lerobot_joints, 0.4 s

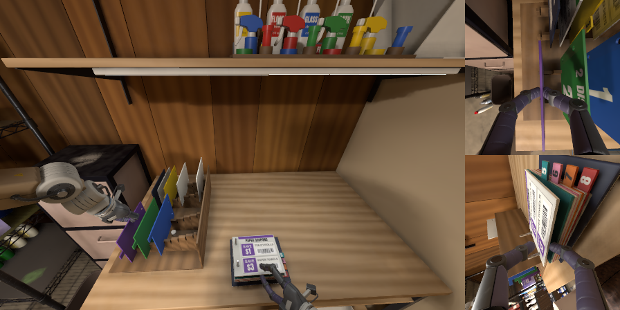R joints -10 35 -55 110 22 -15 -151, 331 -114 888, 76 50 -41, -46 -4 -89, 23, tips 0 -20 146, 0 20 146. L joints 102 48 -125 95 -48 -10 -135, 489 377 975, 37 1 -93, 1 -100 0, 0, tips 0 6 145, 0 -8 146. Torso joints 610. Base. Head -2 32. Camera 105 -2 1502, 85 -3 -53, -3 -100 0
{"right_j1.pos": -9.6, "right_j2.pos": 35.3, "right_j3.pos": -55.3, "right_j4.pos": 110.2, "right_j5.pos": 21.7, "right_j6.pos": -15.2, "right_j7.pos": -150.7, "right_grip.pos": 18, "right_thumb_x.pos": 0.0, "right_thumb_y.pos": -20.3, "right_thumb_z.pos": 145.5, "right_index_x.pos": 0.0, "right_index_y.pos": 19.6, "right_index_z.pos": 146.4, "left_j1.pos": 101.6, "left_j2.pos": 48.3, "left_j3.pos": -125.0, "left_j4.pos": 94.7, "left_j5.pos": -47.8, "left_j6.pos": -10.5, "left_j7.pos": -135.1, "left_grip.pos": 0, "left_thumb_x.pos": 0.0, "left_thumb_y.pos": 5.8, "left_thumb_z.pos": 145.1, "left_index_x.pos": 0.0, "left_index_y.pos": -7.9, "left_index_z.pos": 145.8, "t1.pos": 610.4, "forward.pos": 0.0, "left.pos": 0.0, "turn_left.pos": 0.0, "pan.pos": -1.9, "tilt.pos": 32.0}

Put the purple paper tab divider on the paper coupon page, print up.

{"right_j1.pos": -7.5, "right_j2.pos": 50.9, "right_j3.pos": -51.4, "right_j4.pos": 119.2, "right_j5.pos": 8.3, "right_j6.pos": -10.9, "right_j7.pos": -121.6, "right_grip.pos": 19, "right_thumb_x.pos": 0.0, "right_thumb_y.pos": -21.0, "right_thumb_z.pos": 145.5, "right_index_x.pos": 0.0, "right_index_y.pos": 19.9, "right_index_z.pos": 146.6, "left_j1.pos": 106.5, "left_j2.pos": 49.2, "left_j3.pos": -123.6, "left_j4.pos": 96.7, "left_j5.pos": -52.9, "left_j6.pos": -8.0, "left_j7.pos": -133.8, "left_grip.pos": 0, "left_thumb_x.pos": 0.0, "left_thumb_y.pos": -19.9, "left_thumb_z.pos": 128.2, "left_index_x.pos": 0.0, "left_index_y.pos": 30.5, "left_index_z.pos": 118.5, "t1.pos": 610.4, "forward.pos": 0.1, "left.pos": 0.1, "turn_left.pos": 0.0, "pan.pos": -1.8, "tilt.pos": 32.1}
